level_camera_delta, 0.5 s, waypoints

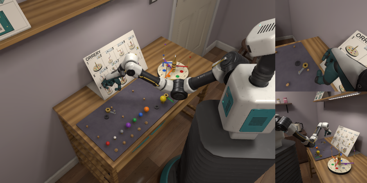R -149 959 868, -6 97 -25, -98 0 22, 22, tips 17 21 107, 17 72 108, 6 44 74, -10 41 66, -21 39 60. Base. Camera 1902, 0 75 67, 100 0 0

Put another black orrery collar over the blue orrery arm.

R501500502500500500500t500500500i500500500m500500500r500500500l500500500 B506512545
